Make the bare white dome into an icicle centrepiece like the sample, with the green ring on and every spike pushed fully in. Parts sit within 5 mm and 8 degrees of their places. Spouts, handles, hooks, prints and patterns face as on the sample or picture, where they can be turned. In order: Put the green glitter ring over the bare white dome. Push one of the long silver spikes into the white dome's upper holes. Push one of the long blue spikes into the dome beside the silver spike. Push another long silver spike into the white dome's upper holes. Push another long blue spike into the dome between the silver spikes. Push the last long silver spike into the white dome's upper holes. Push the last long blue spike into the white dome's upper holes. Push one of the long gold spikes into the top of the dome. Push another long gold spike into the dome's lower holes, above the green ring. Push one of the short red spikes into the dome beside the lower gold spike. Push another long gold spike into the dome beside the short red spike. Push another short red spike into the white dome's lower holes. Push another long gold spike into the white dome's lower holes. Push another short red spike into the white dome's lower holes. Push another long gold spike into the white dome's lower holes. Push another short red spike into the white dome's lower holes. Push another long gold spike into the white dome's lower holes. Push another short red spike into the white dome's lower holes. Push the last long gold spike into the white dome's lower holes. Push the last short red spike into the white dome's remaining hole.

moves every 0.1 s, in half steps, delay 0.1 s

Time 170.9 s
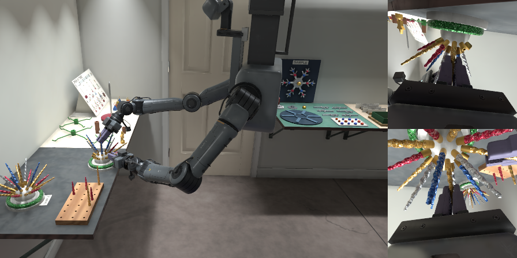C523 R382675614444569454564501424009e500628645 L399688604428511568431496428010e493655500

L502502502500494500500
L505502505498488500500
L508502510496478501500
L511502514496472501500
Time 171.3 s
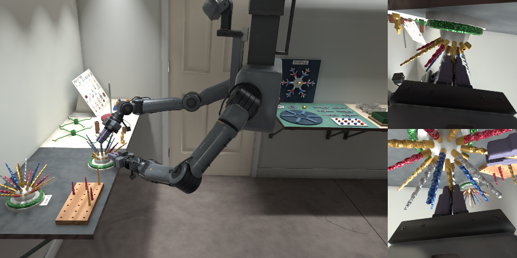C523 R382675614444569454564501423009e500628645 L399688604423512563437495423010e495657502

R503506497 L512504516497468503500
L510504518495466503500
L508502519496464501500
L506504519498464500500
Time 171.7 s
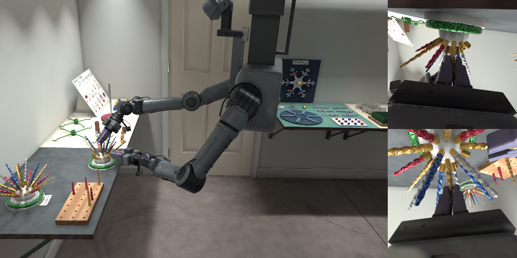C523 R382675614445570454564501424009e500627645 L402688608410511543456493410010e500664515

L505504521498464498500
L503504522498464498500
L503504522498464498500
L500504520498464498500
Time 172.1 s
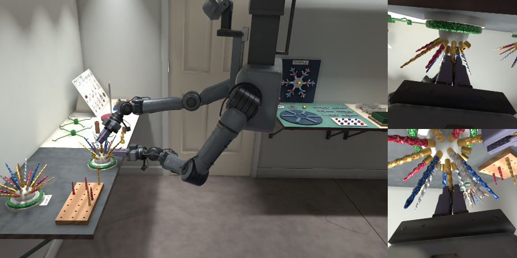C523 R382675614445569454564501423009e500627645 L403688612402511518481493402010e504666537

L500504520498466498500
L500504518500468498500
R504506499500500498500 L499504515500474498500
R506506499 L499504506500486498500
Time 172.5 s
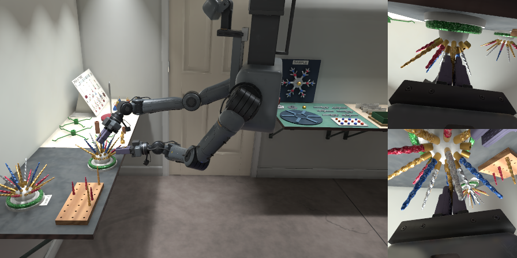C523 R382675614445569454564501424009e500627645 L403688617401511495504493400010e506659560

R508512498 L497506497503500497500
R510516498499500496500 L495508489507510496500
L497510488
L498508492502502500513
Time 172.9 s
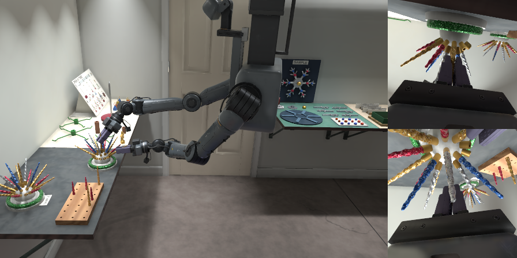C523 R382675614444569454564501423009e501628645 L403688617401512497503496400010e506661556

R508510498 L499506494
R505506497 L499504496e491496498
L501502496
L502500498500500500500
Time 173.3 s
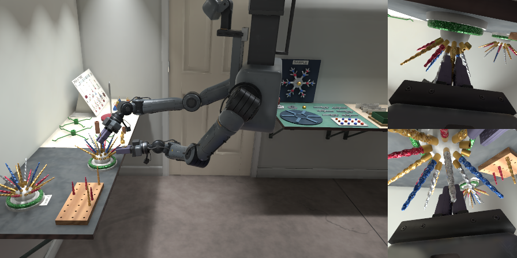C523 R382675614444569454564500423009e500628645 L403688616401512497503497400023e505661556

R505506497500500498500 L502502500
hold
hold
hold
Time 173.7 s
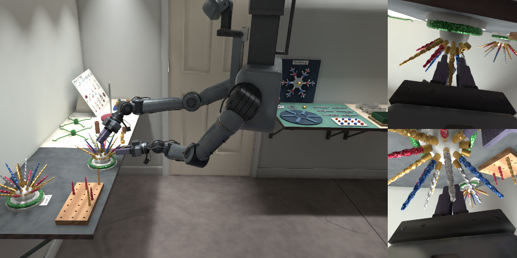C523 R382675614444569454564501423009e500628645 L403688616401512497503497400023e505661556

L520500500
L539502500499502496500
L556510496496504491500
L561514488495506487500
